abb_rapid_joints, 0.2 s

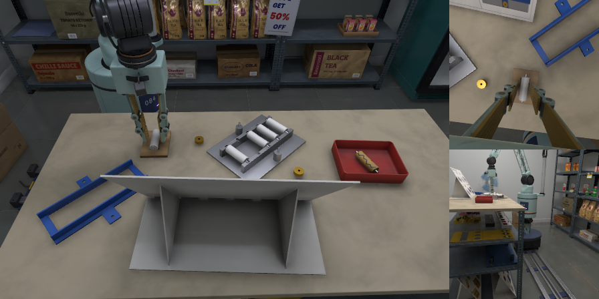R joints 35 21 132 0 27 21, 466 -301 899, 0 0 -100, -82 -57 0, 39. Torso joints 18. Base. Camera 997 -743 1495, -38 59 -71, 84 55 1
MoveAbsJ [34.5,21.2,131.7,-0.4,27.3,21.0], vmax, fine, tool0;
g_MoveTo 38.9;
Set_torso [18.3];
Set_base [0.0,0.0,0.0];

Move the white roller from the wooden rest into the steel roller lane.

MoveAbsJ [34.5,21.8,132.2,-0.4,26.0,21.0], vmax, fine, tool0;
Set_base [0.1,0.0,0.0];
